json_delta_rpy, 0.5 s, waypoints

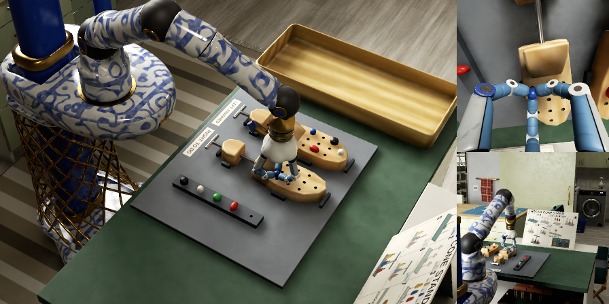R 603 2 59, 0 1 -100, 64 77 1, 13, tips 0 -15 132, 12 6 132, -13 6 132. Base. Camera 1097 -1032 1357, -36 58 -73, 84 54 1

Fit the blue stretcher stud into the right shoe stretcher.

{"arm": {"position": {"x": 0.4, "y": -0.1, "z": -6.9}, "grip": 0.00, "thumb": {"thumb_x": 0.0, "thumb_y": 1.2, "thumb_z": -0.9}, "index": {"index_x": -2.1, "index_y": -1.5, "index_z": -1.6}, "middle": {"middle_x": 3.2, "middle_y": -0.9, "middle_z": -2.0}}, "base": {"forward": -0.1, "left": -0.2, "turn_left": 0.0}}
